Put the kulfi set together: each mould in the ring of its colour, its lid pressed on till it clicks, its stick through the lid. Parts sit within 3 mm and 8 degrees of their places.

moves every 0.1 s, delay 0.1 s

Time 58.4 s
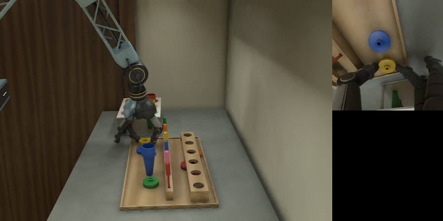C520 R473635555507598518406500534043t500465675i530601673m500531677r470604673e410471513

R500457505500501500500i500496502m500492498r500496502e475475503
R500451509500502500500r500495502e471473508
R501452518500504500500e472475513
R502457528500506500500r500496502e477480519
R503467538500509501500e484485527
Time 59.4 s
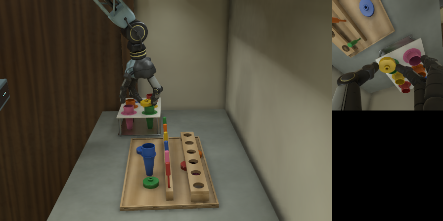C520 R474604582510598516416500554043t500465675i530595676m500531677r470595676e394456532

R503500553500512499500
R503501550500511499500
R502502540500509499500
R501504524500506500500
R501505511
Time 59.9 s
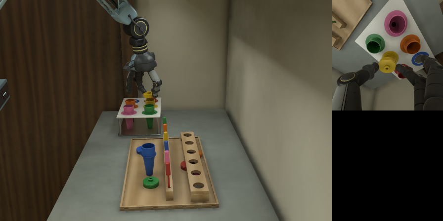C520 R475605608513598513429500570043t500465675i530595676m500531677r470595676e394459551

R501503505
hold
hold
hold
R500505499
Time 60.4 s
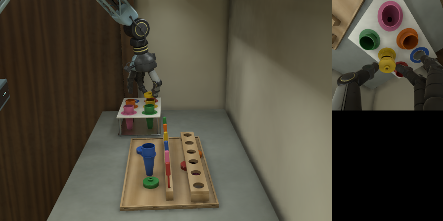C520 R475606611514598513430500572043t500465675i530595676m500531677r470595676e395460554

R500510499
R500512499
R500511499
R500510499
R500509500
